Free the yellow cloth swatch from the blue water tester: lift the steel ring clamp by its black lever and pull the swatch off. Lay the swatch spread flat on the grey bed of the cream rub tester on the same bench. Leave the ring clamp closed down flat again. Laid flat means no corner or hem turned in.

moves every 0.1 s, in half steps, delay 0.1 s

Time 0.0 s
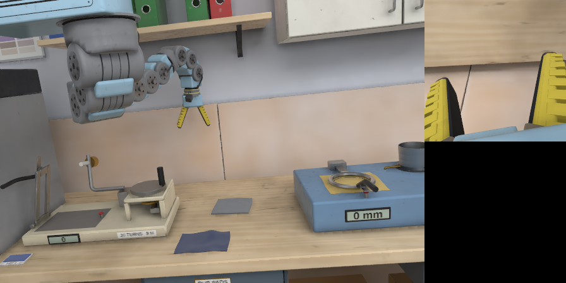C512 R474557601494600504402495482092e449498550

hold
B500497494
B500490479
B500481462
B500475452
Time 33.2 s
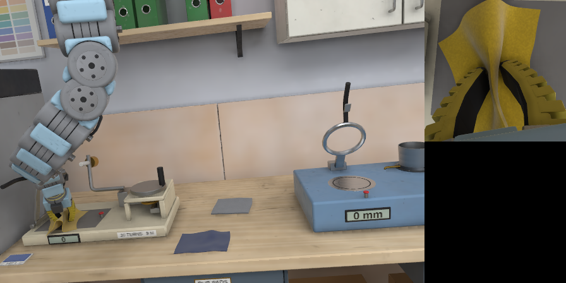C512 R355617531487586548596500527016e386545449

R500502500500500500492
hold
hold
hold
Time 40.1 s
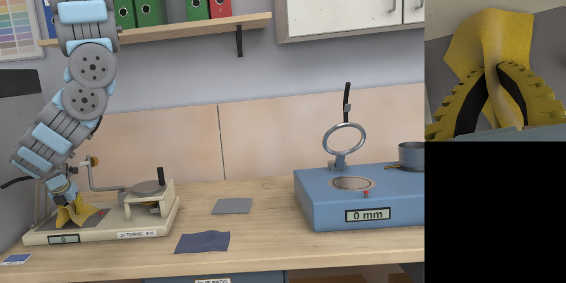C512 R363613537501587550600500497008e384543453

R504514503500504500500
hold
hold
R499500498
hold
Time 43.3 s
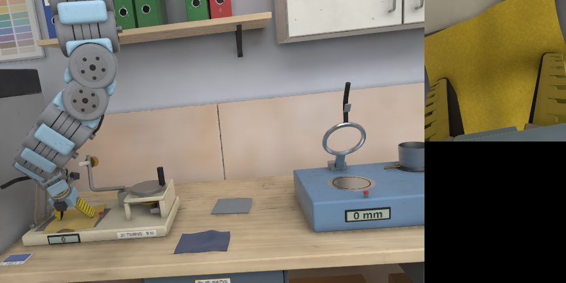C512 R363617535503587550600500494092e385545454

R500436500
R502456499
hold
hold
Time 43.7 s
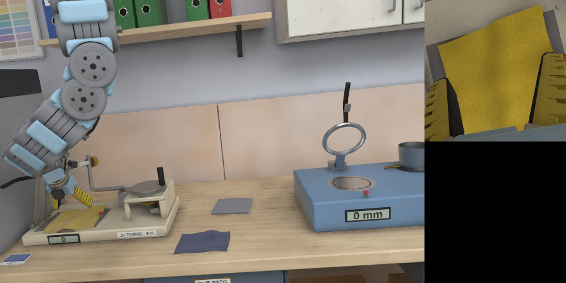C512 R363607535502587550600501495092e383540451

hold
R503482496500500500493
R509460491500500500478
R517436483
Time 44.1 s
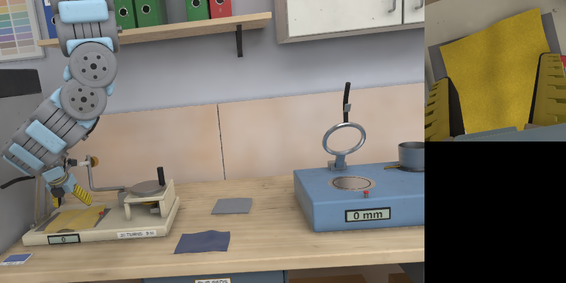C512 R364604535502587550600501495083e382539450

R524416480500502500482
R533404487500506500500
R542404496500510500490
R554414512499516503500
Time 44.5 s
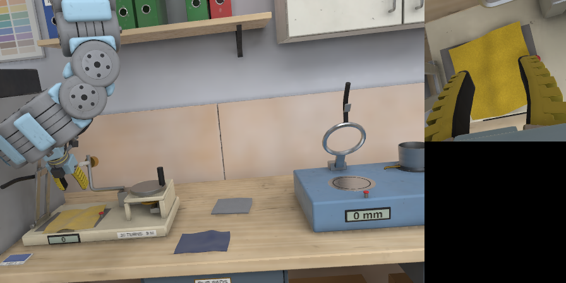C512 R370585531502587550600502493054e380529443

R564422530500524504500
R569430545499530507500
R575438553500532509500
R580444553500534509500
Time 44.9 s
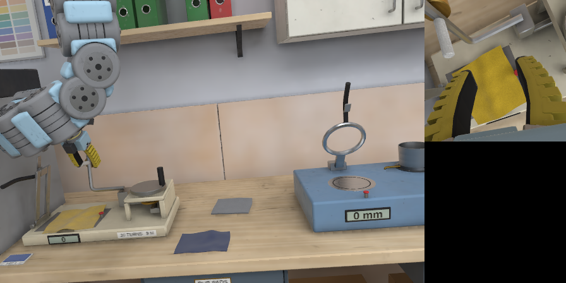C512 R384568538505587549597508475052e379521448

R584444552501534511500
R588450547501536513500
R596458539501536511500
R597466532501536511500
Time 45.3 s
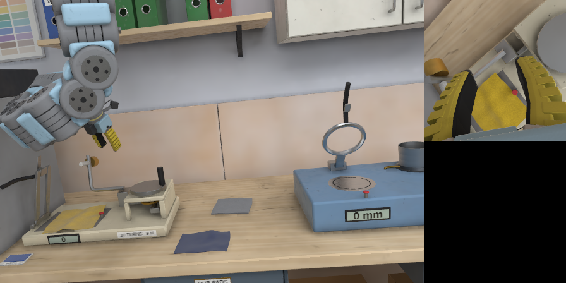C512 R403557548510587548586517451052e382516462

R599472527501536513500
R604480520503536512500
R605488513503536512500
R602496506503536512500
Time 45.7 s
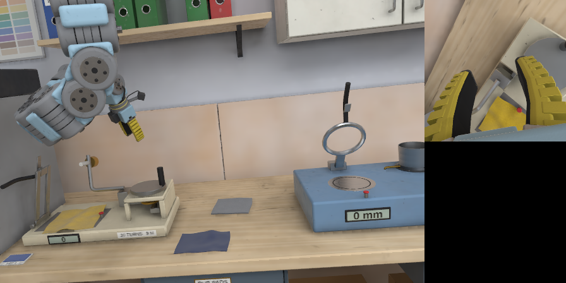C512 R426552554514588546567526431052e389513475

R602496501503536512500
R604496496503536512500
R605496493505536511500
R603498489505536511500
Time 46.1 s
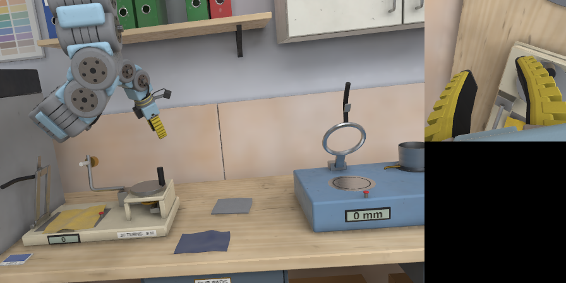C512 R448551553518588544543534416052e399512483

R603498485505536511500
R604498482505536511500
R603498481505536511500
R604498478505536511500
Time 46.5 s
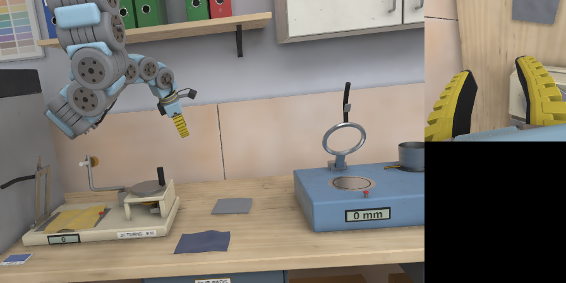C512 R471551550522588542516540410052e411512490

R605496475507536510500
R605496475507534510500
R605496475507534510500e571486524
R606494473507534510500
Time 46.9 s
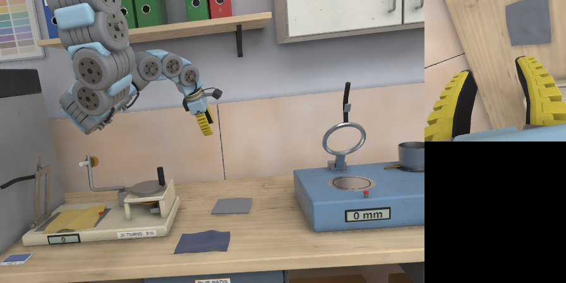C512 R495550545525588540488544411052e426510496

R606492473507534510500
R605488473507532510500
R604482476507530510500
R604476476505530511500
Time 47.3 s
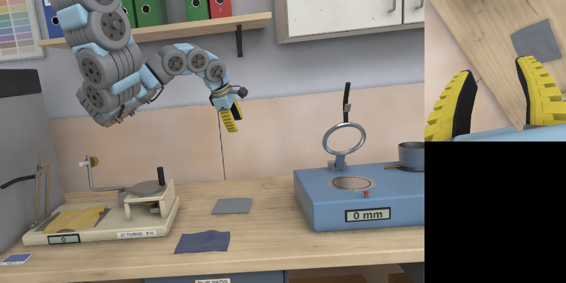C512 R518548539528588538462546420052e444508500

R602472477503528512500
R602470477503524512500
R603466479503524512500
R602460481501524511500
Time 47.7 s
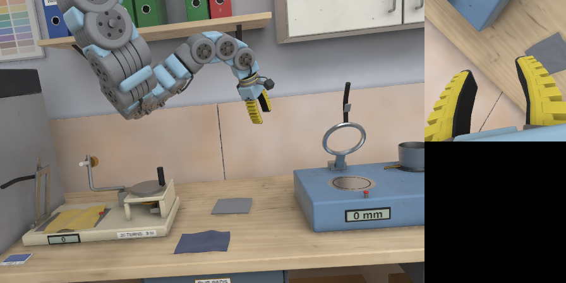C512 R541542533528590534442544431052e467503502

R599460480499522512500
R599458480499520512500
R599456480501520511500
R595456482501520511500
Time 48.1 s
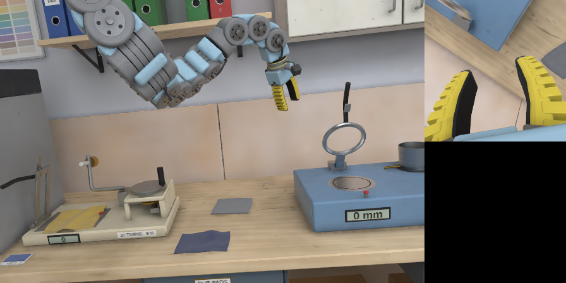C512 R564533529525593527428537442052e493496500

R589458483499520512500
R581460484500516509500
R573464486501514506500
R566468489501514506500
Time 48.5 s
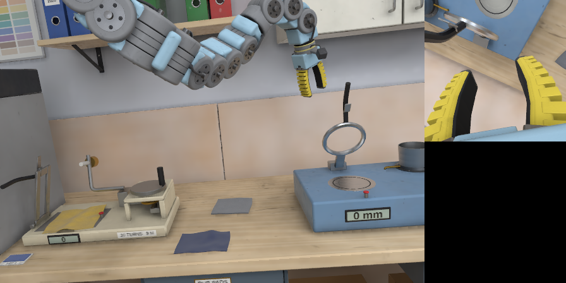C512 R582525525522595522417530452052e519486489

R564468490499512507500
R560468492499512507500
R558470491501512506500
R548474495502510504500
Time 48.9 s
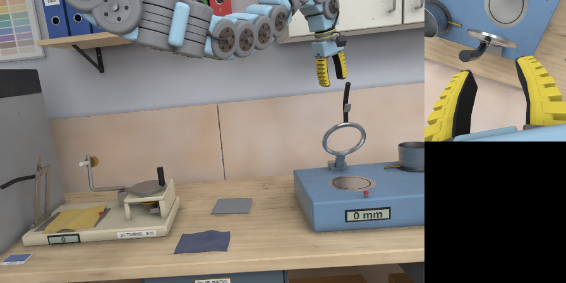C512 R597519522518597517411524461052e538473480

R539476498501508502500e542434481
R520486500
R509492500500502500500
hold
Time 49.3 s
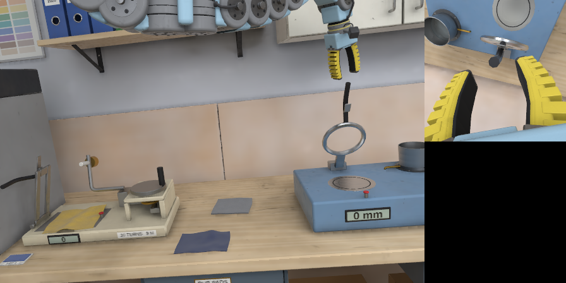C512 R604515520517597516409522466052e548461476

hold
R502518504
R505536506
R506550508500498500500
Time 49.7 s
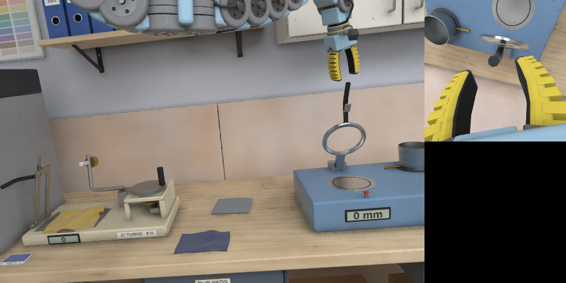C512 R604517522517597516409522466052e548461476

R510556511501498497460
R508550512501498497460
R506540508502500499460
R504522505502500499472
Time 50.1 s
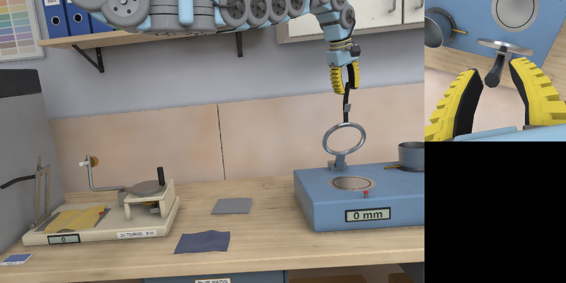C512 R606529523517597516409522465028e549464478

hold
hold
R498506501
R499512489501500497496
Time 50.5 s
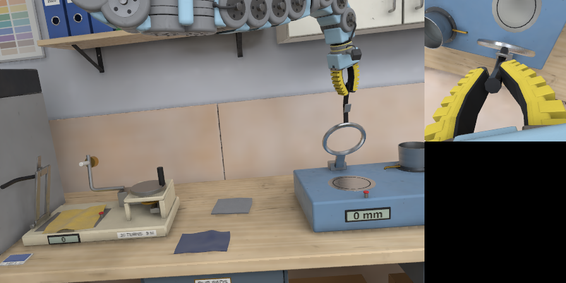C512 R606530523517597517409523465013e549466478

R498518477503502496500e488538475
R497528460505504496500e480556463
R497536451506504493500
R496540444506504493500
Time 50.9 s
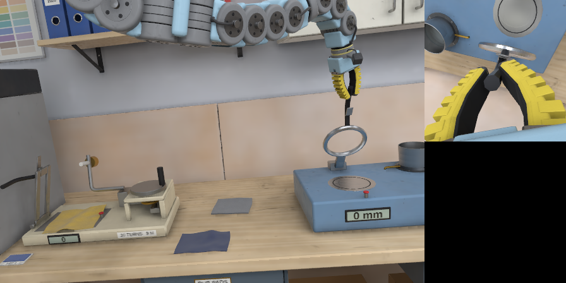C512 R606533517521596519409526467013e547473473

R498544444506506493500e462562465
R498546444507506492500e459560468
R499548445507506492500e457562478
R498552448506508493500
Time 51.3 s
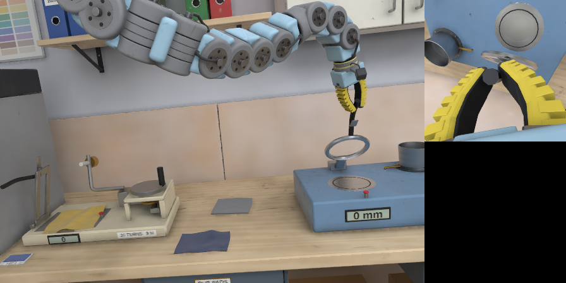C512 R605541505527593524410533473012e538488465

R499558445506510493500
R497568442506510493500
R498580439507512490500
R497588442506514493500
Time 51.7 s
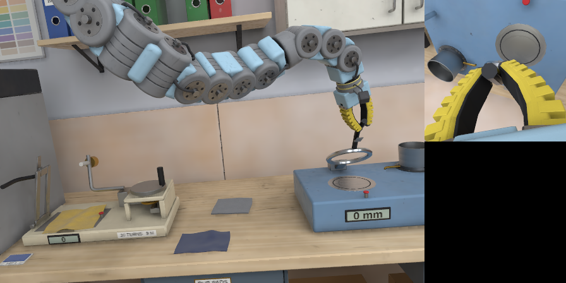C512 R605554492534590526410540481013e528502463

R500592447506514493500
R499592454506514493500
R499592461505516496500
R500582471504514498500
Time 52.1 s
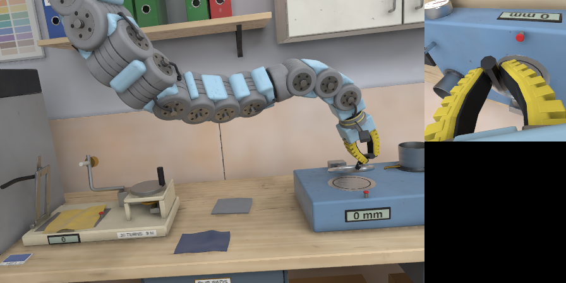C512 R604575481542586527411545494014e520518459

R500566480502512499500
R500546487502510499500
R500532491
R499524494500504500500
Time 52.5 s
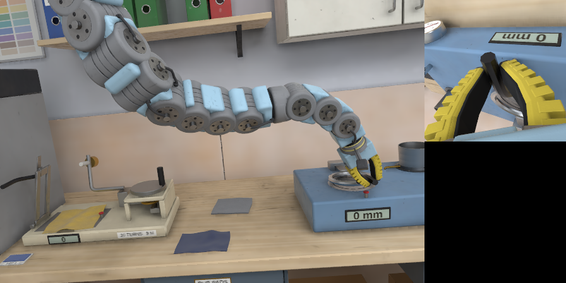C512 R604589477545585526411546502014e518527455

R500518496500504500500
R500516496500504500500
R500514496500504500500
R499516494
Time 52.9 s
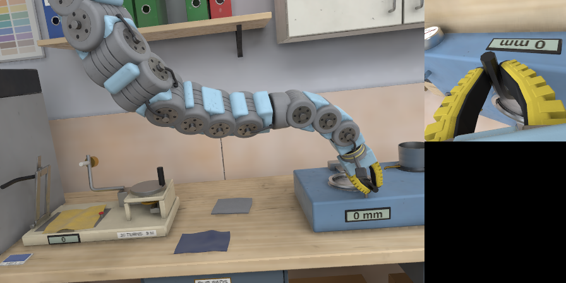C512 R604593477547585525412547505014e517529454

hold
R499514494
R499514494499500503493
hold
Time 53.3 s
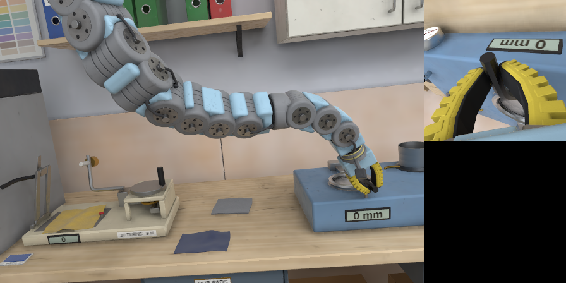C512 R604593477547585526412547506015e517530454

R499514494498502501536
hold
R498514492
R503498496
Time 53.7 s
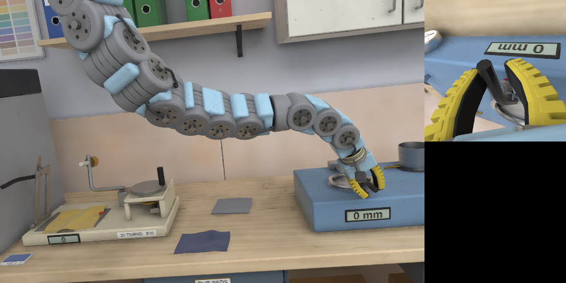C512 R603595476546585525412546506036e517530453

R499494498498500501510
R492484497
R484470494500500500513
R474456486e470480530
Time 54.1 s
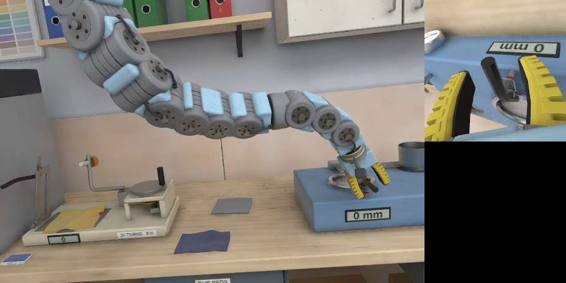C512 R603592475546585525412547506061e516530454

R468438473500500500517e464470532
R463434464e467466529
R465438452498500501510e477472517
R473452455
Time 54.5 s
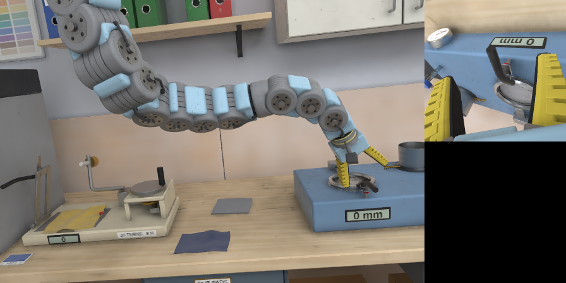C512 R595579468547585525412547506089e509525460

R481468469499500503500
R490480483
hold
hold
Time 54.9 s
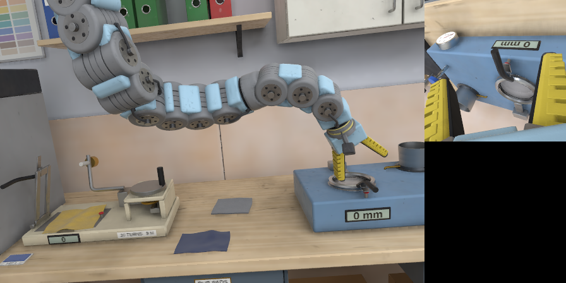C512 R591573462547585525412547506092e506522462

hold
hold
hold
hold
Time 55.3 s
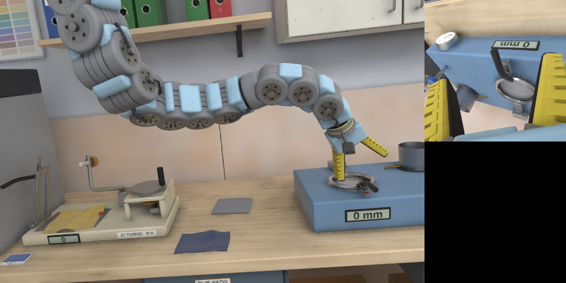C512 R591573462546585525412546506092e506521462

hold
hold
hold
hold
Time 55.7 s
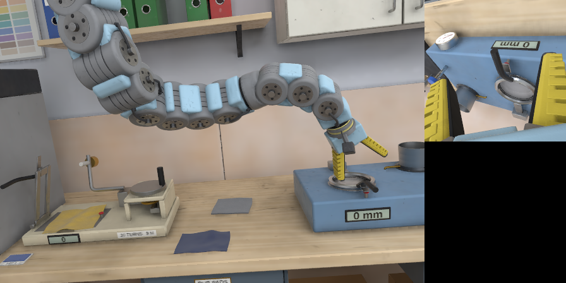C512 R591573462546585525412546506092e506521462

done
